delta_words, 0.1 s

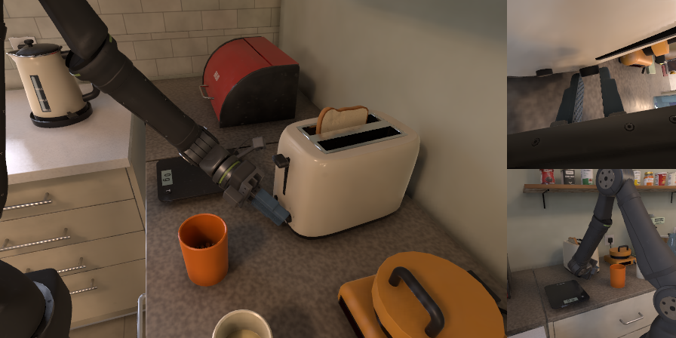R 56 431 425, 76 42 -50, 18 -87 -46, 23. Camera 471, 0 59 80, 100 -1 0

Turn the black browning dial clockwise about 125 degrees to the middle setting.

R near 1 tipaway 8 ccw 2 tipleft 2 close 10
